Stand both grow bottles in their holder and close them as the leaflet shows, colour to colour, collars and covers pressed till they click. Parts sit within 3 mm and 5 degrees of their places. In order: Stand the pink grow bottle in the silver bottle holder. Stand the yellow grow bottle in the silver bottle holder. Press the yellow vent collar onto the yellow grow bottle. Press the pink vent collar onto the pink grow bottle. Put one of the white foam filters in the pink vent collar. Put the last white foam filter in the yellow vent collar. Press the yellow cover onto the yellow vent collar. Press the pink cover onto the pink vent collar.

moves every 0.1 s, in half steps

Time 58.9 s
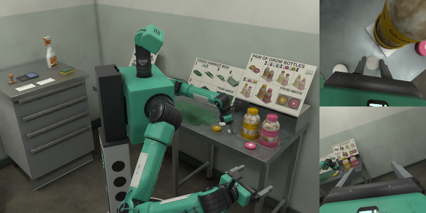C526 R578675466580506560559512420110e467722473 L603740651535594499497500400041e522696721

L497482500
L498464494
L501444479
L504428463
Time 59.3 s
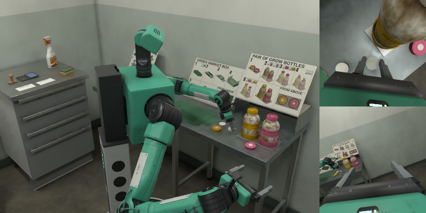C526 R578675466580506560559512420110e467722473 L603733649535594499497500400041e525693721

L508418450500502500500
L510420443
L515424439500502500500
L520424439500504500500
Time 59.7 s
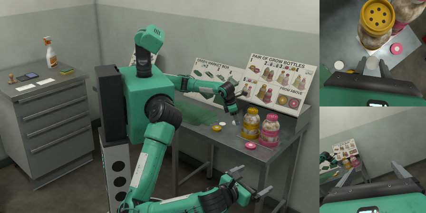C526 R578675466580506560559512420110e467722473 L605716637535594498496500400041e536687713

L529426440
L538428443499502498500
L550434451499504498500
L563440464
